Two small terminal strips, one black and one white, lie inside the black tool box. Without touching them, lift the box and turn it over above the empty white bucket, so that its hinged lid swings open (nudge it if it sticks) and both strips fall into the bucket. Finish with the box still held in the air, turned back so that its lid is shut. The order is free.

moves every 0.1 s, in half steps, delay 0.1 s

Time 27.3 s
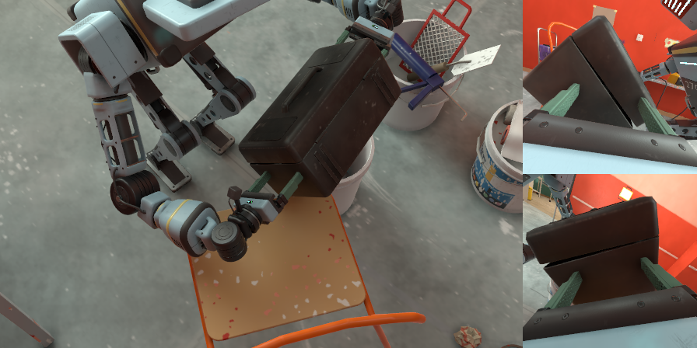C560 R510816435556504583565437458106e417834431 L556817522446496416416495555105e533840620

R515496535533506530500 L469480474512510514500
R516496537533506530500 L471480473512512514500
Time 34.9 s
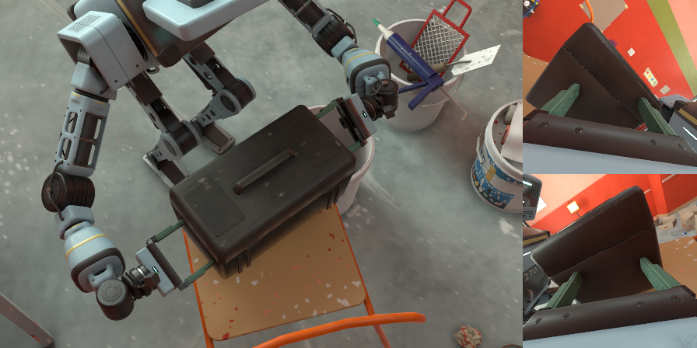C560 R461818391576507565561528426104e381820422 L534813456426490433450442564105e547836563

hold
hold
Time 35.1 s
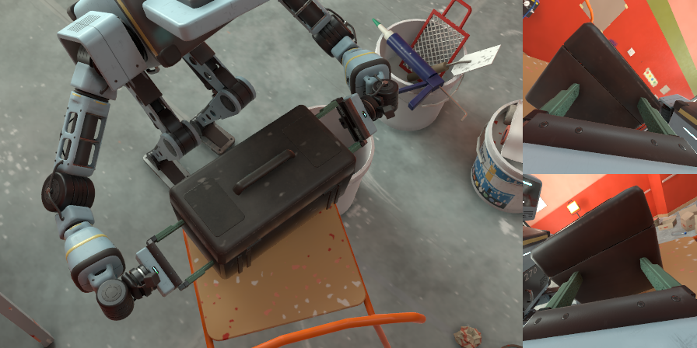C560 R461818391576506565561528426104e381820422 L534813456426490433450442564105e547836563

done
